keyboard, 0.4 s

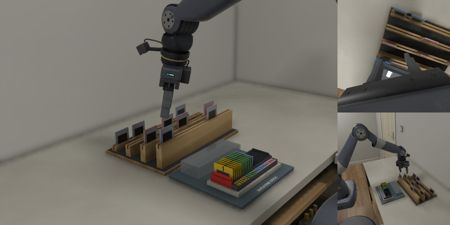R -16 308 916, -18 98 7, 9 -6 99, 56. Base. Camera 458, -1 33 94, 100 3 0

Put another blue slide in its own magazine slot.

> a54 f8 w29 e15 j3
